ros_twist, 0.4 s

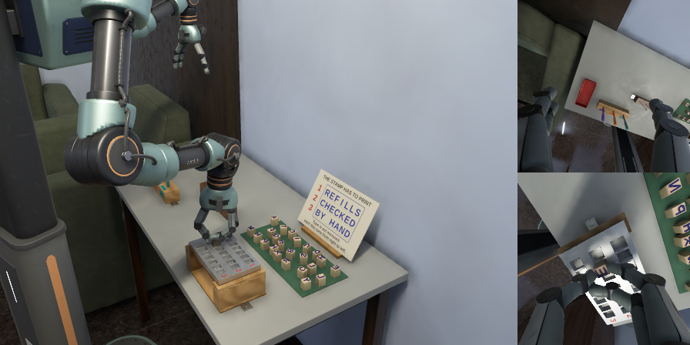R 208 -291 107, -7 5 -100, 70 -71 -8, 2, tips 0 -19 145, 12 12 145, -12 -12 128. L 656 238 375, 0 0 -100, 0 -100 0, 126, tips 0 75 145, 12 -74 147, -12 -74 147. Base. Camera -433 -934 733, 70 56 -44, 62 -78 -1

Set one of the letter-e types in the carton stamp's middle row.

right_twist: {linear: {x: 0.000, y: 0.000, z: -0.005}, angular: {x: 0.00, y: 0.00, z: 0.00}}
right_gripper: {position: 0.000}
right_thumb: {thumb_x: 0.000, thumb_y: 0.000, thumb_z: 0.000}
right_index: {index_x: 0.000, index_y: 0.000, index_z: 0.000}
right_middle: {middle_x: 0.000, middle_y: 0.000, middle_z: 0.000}
left_twist: {linear: {x: 0.000, y: 0.000, z: 0.000}, angular: {x: 0.00, y: 0.00, z: 0.00}}
left_gripper: {position: 0.126}
left_thumb: {thumb_x: 0.000, thumb_y: 0.000, thumb_z: 0.000}
left_index: {index_x: 0.000, index_y: 0.000, index_z: 0.000}
left_middle: {middle_x: 0.000, middle_y: 0.000, middle_z: 0.000}
cmd_vel: {linear: {x: 0.000, y: 0.000}, angular: {z: 0.000}}
